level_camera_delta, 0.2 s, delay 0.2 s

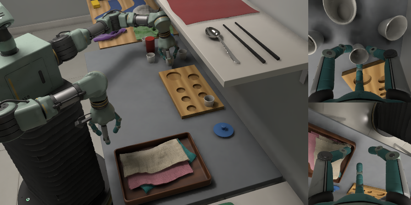R -222 785 750, 0 100 0, -17 0 99, 50, tips 0 -33 147, 29 16 146, -29 17 146. L 34 860 1372, 14 99 8, 86 -17 49, 39, tips 0 25 146, 25 -14 146, -24 -15 146. Base. Camera 899, -4 65 76, 100 6 0

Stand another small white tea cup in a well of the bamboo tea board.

R500500500500500500501t500500500i500500500m500500500 L501474498500500500486t500494497i492505497m508505497 B500500500
